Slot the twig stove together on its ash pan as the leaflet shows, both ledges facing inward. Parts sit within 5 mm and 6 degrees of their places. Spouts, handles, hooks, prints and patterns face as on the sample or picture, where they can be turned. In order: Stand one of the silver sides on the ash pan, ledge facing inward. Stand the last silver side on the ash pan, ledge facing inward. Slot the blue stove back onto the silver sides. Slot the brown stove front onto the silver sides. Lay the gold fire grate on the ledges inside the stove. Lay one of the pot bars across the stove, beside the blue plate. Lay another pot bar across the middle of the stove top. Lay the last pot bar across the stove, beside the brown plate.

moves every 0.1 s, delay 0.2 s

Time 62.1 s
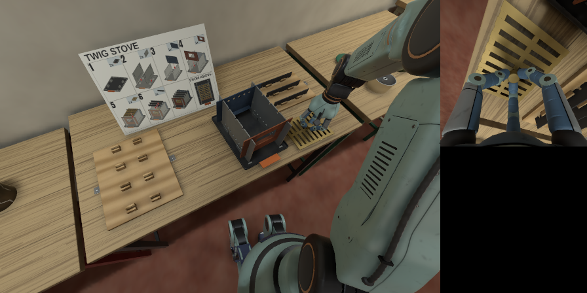C562 R593651357498600499454500589015t500484646i514508646m487507646e570528298

R500494500
hold
hold
R499493500
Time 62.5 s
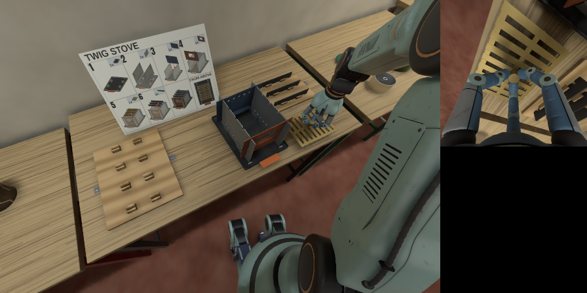C562 R593647357499600499454500589014t500485646i514508646m488507646e569526296

R499485500
R499474499500501500500
R499463500
R496451500500503500500
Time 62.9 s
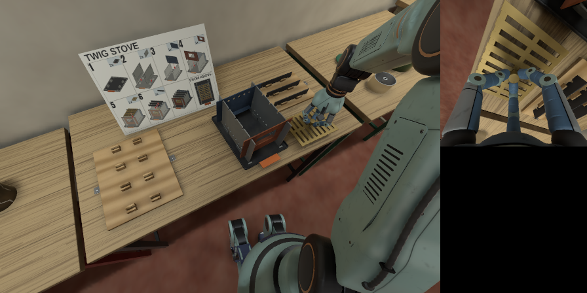C562 R592644357499600499454500589014t500485646i514508646m488507646e569525295

R492443499500505500500
R488440499500509500500
R484440498500513501500
R477443498500518501500
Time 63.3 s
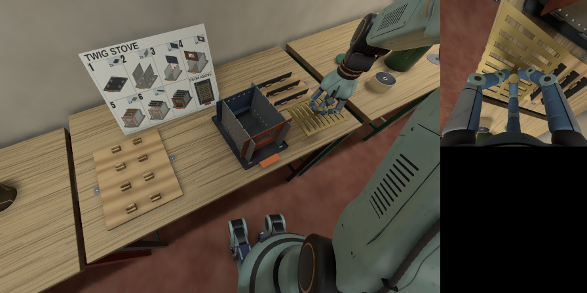C562 R591624357499600500458500591014t500485646i514508646m488507646e565518285

R471449498500523500500
R465460499500526500500
R461470499500528501500
R459481498500529501500
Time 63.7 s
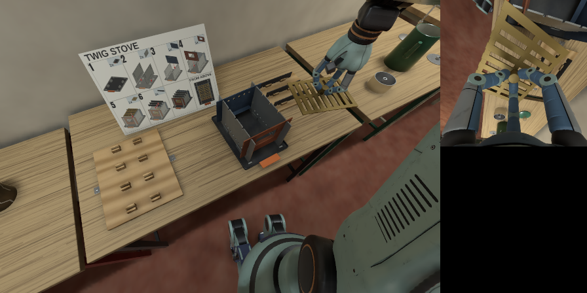C562 R581600356499600500484500599014t500485646i514508646m488507646e560513275

R458491498500528501500
R456500498500529501500
R458507498500529501500
R460513497500528502500
